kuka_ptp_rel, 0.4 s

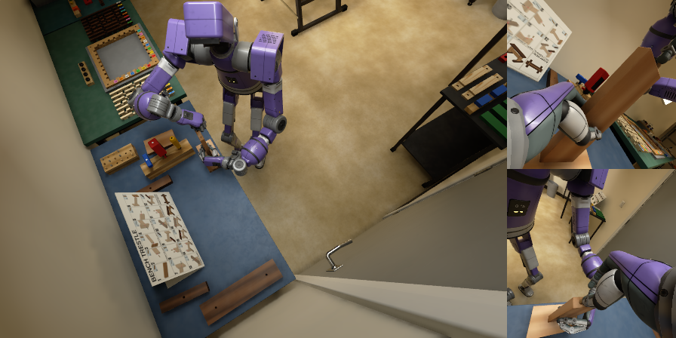R joints 82 34 -40 119 101 -96 -27, 361 -52 1090, 0 0 -100, -26 97 0, 8, tips 15 29 126, 16 62 125, 7 43 74, -10 40 66. L joints 40 13 -28 80 106 -74 -10, 376 -69 914, -69 -70 -16, -69 71 -12, 13, tips 15 -23 124, 21 -52 126, 5 -51 125, -12 -49 118. Torso joints 460. Base. Camera 864 396 2111, -34 -15 -93, -25 97 -6

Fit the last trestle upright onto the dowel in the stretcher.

R: PTP_REL {A1 2.86, A2 -0.78, A3 0.87, A4 -1.04, A5 2.21, A6 -1.45, A7 1.68}
R: GRIP(6.4)
R: SET_thumb({thumb_x -0.1, thumb_y 3.6, thumb_z -1.3})
L: PTP_REL {A1 -0.01, A2 -0.04, A3 -0.01, A4 -0.20, A5 0.02, A6 -0.04, A7 -0.12}
L: GRIP(0.2)
L: SET_middle({middle_x -0.8, middle_y -2.1, middle_z 1.1})
